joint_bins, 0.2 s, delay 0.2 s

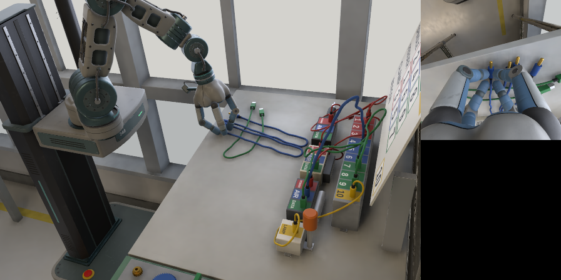R joints 39 -85 14 128 15 30 8, 476 84 883, 25 -7 -97, 84 50 18, 17, tips 0 -18 157, 18 0 157, 0 18 157, -18 0 157. Torso joints 579. Base. Camera 938 -900 1634, -37 72 -59, 92 38 -12

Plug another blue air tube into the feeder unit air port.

132 128 122 134 117 131 109 27 128 128 128 128 128 128 128 128 128 128 128 128 128 128 128 128
